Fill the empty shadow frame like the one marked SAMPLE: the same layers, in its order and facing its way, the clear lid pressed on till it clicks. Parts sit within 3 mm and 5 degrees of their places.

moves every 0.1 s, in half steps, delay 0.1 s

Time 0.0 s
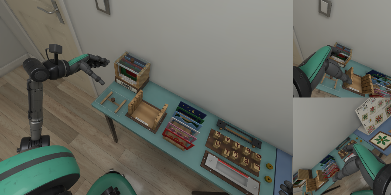C556 R585596250462552577592530525096t515488623i521606624m504606625r487607622l472604602e577629150 L464616351583556500503496400096t515512623i521394624m504394625r487393622l472396602e404658282

hold
B499501505
B498505518
B496510534
B494514549
B492517561
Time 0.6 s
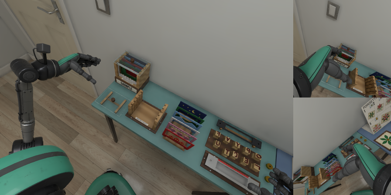C556 R580597259457551574590530531096t515488623i521606624m504606625r487607622l472604602e577629157 L452615351582556506510496401096t515512623i521394624m504394625r487393622l472396602e398658280

B492519568
B491520569
B492518565
B493516556
B495512543
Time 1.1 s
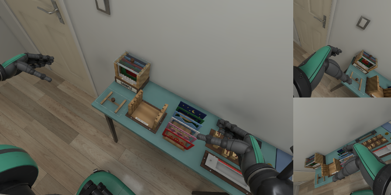C556 R552596289441552562580530552096t515488623i521606624m504606625r487607622l472604602e575629188 L407616348579556525533496406096t515512623i521394624m504394625r487393622l472396602e373658266

B497508526
hold
hold
hold
hold
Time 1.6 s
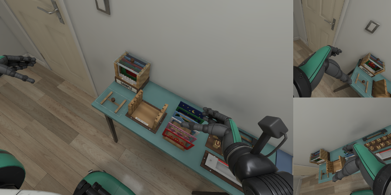C556 R545596296437552558577530557096t515488623i521606624m504606625r487607622l472604602e573629200 L396616345577556530539496408096t515512623i521394624m504394625r487393622l472396602e364658259

hold
hold
hold
Ri501500500m501500500r500484501l500495502
Ri502500500r500456492l502471507
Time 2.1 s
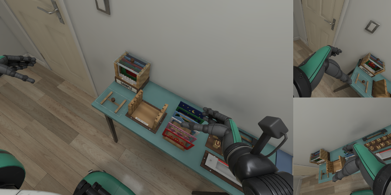C556 R545596296437552558577530557096t515488623i521606624m504606625r487606622l472604602e573629200 L396616345577556530539496408096t515512623i521394624m504394625r487393622l472396602e364658259

Rm502500500r502438465l506442491
Ri502500500r503452448l507441464
Rr503478457l505466455
Rl501492466
Rl500500488
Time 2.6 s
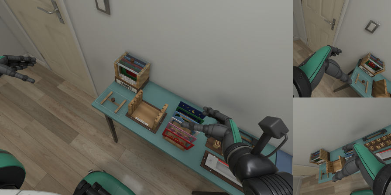C556 R545596296437552558577530557096t515488623i524605624m506606625r490540572l479538569e573629200 L396616345577556530539496408096t515512623i521394624m504394625r487393622l472396602e364658259

Rr500500496l500500495
hold
Rl500501498 Li501500500m501500500r500516501l500505502
Li502500500r500543492l502529507
Lm502500500r502562465l506558491
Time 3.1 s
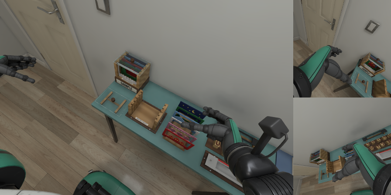C556 R545596296437552558577530557096t515488623i524605624m506606625r490540567l478539560e573629199 L396616345577556530539496408096t515512623i522395624m504394625r487402622l472399604e364658259

Li502500500r503549448l507559464
Lr503523457l505534455
Ll501508466
Lr500500495l500500488
Rt500502501i500496501m500498500 Lt500499500i500504501m500502500r500499496l500499495
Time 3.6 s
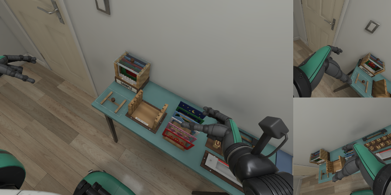C556 R545596296437552558577530557096t515488623i524605624m506606625r490540567l479539560e573629200 L396616345577556530539496408096t515512623i524395624m506394625r490460570l478461563e364658259

Rt500507501i500490501m500493500 L509504514503504503500t500493501i500510501m500507500
Rt500511501i500486501m500488500 L519508533507508509500t500489501i500514501m500512500r500500497
Rt500512501i500488500m500488500 L529512551510512517500t500485501i500512500m500512500
Rt500512500i500489500m500488500 L539516563514516523500t500487500i500511500m500512500
Rt500512500i500489500m500488500 L547520564516518524500t500488500i500511500m500512500
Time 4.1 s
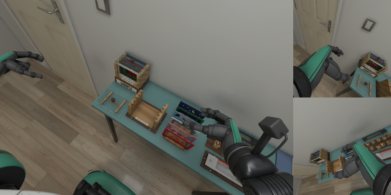C556 R545596296437552558577530557077t515500625i524590626m506594625r490540567l479539560e573629199 L400618353574561528532504405076t515499624i524410626m506406625r490460566l478461560e363656262

Rt500512500i500489500m500488500 L553522560518518525500t500487500i500511500m500512500
Rt500512500i500489500m500488500 L561522552517518526500t500486500i500511500m500512500
Rt500511500i500488500m500488500 L567522542517518526500t500489500i500507500m500512500
Rt500510500i500487500m500488500 L573524527518518525500t500492500i500506500m500505500
Rt500509500i500487500m500488500 L577526512518518525500t500498500i500504500m500505500
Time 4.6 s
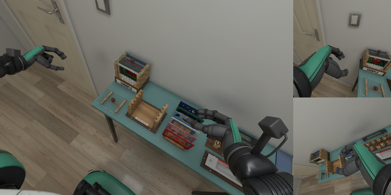C556 R545596296437552558577530557041t515518624i524572626m506575625r490540567l479539560e573629199 L415624367563573526512523404040t515480624i524425626m506425625r490460566l478461560e360650271

Rt500510500i500494500m500488500 L579524495518518525500t500502500i500501500m500501500
Rt500510500i500494500m500493500 L579522480518520525500t500496499i500504499m500505499r500500499l501500499e489482511
Rt500510500i500496500m500495500 L577520469518520525500t500499500i500501500m500501500r499500500
Rt500506498i499494498m500496498r500500499l500500499 L574522461516518526500t500497500i500503500m500502500
Rt500501500i500498500m500499500l501500500 L570526459516518526500t500500501i500499500m500499500r500500501
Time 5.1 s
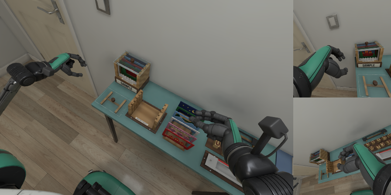C556 R545596296437552558577530557014t515532625i524560626m506562625r490540567l479539560e573629200 L435631364549582528488538408033t515477624i524430625m506429625r490460566l479461559e358646275

Rt500503499i500498499m500499499 L568534465516520524500
Rt501514496i499494498m500494498r500500498l500500499 L564546476516520524500
Rt500499500i500501500m500500501r499500500l499500500 L557558486514518523500
Rt500501500i500500501m500500501l499500500 L545560496511512515500
Rt499493503i501504502r500500501l500500501 L530556506506506507500
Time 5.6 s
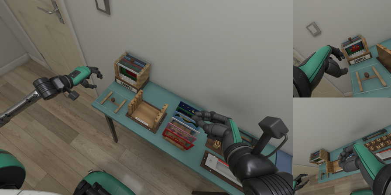C556 R545596296437552558577530557004t516539623i523556624m506558625r490540565l478539559e573629200 L452643357535588533464545418034t515477625i524429625m506428625r490460566l479461559e358643279

L518544509
Rt500498501 L510532508500502500500
L504522506
L502512505
hold
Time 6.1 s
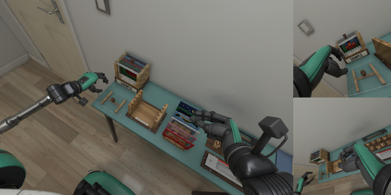C556 R545596296437552558577530557010t515534625i524559626m506559625r490540566l478539560e573629200 L455653359534588533462546420034t515477625i524429625m506428625r490460566l479461559e360646279

hold
L500500500
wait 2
R498498499
R490496503501498507500
R479492504503494514500e500500500
R468488509506492524500e501498498
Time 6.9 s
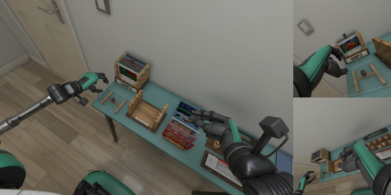C556 R543596296435549558575532558010t515534625i524559626m506559625r490540566l478539560e573629200 L455653360535588533462546420034t515477625i524429625m506428625r490460566l479461559e361646279

R458480509506490533500e501500498
R447474509506488543500e500500500
R441466508507486552500e498502499
R437458507507484563500e497504501
R438446503502482574500e497506501
